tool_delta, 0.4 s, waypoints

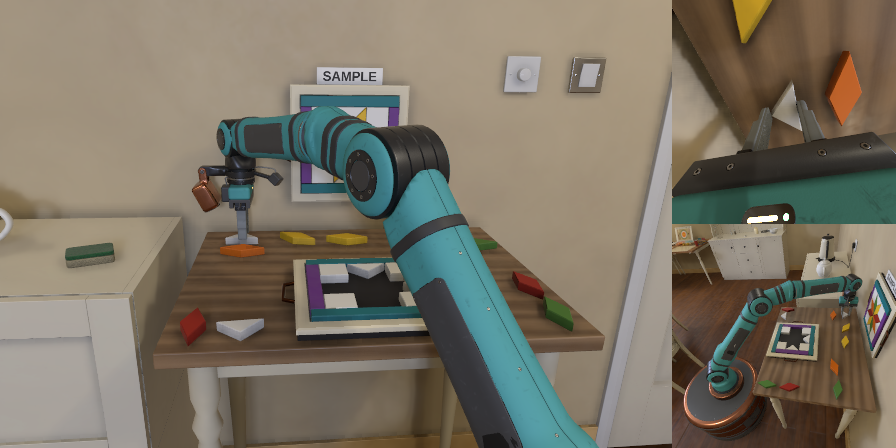R -216 396 1134, 0 100 0, 8 0 -100, 37. Base. Camera 424, 0 31 95, 100 -1 0

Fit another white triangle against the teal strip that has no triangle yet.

R517524451500500500490 B500500500
